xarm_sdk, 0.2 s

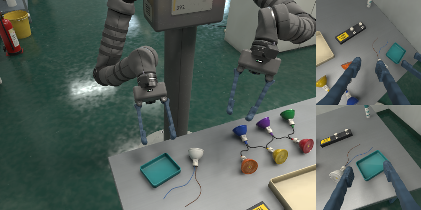R 563 -301 84, 82 -8 -57, -13 -99 -5, 70. L 643 -97 189, 42 -49 -76, -68 -73 10, 34. Camera 1075 -471 673, -72 24 -65, 32 95 -1
right.set_servo_cartesian([563.1, -301.0, 83.5, -174.9, -54.9, -11.8])
right.set_gripper_position(480)
left.set_servo_cartesian([643.4, -97.1, 189.3, 172.7, -39.8, -38.2])
left.set_gripper_position(236)

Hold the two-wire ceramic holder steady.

right.set_servo_cartesian([572.5, -244.3, 62.2, -178.1, -57.2, -12.6])
left.set_servo_cartesian([664.0, -142.8, 147.9, 176.3, -35.3, -31.9])
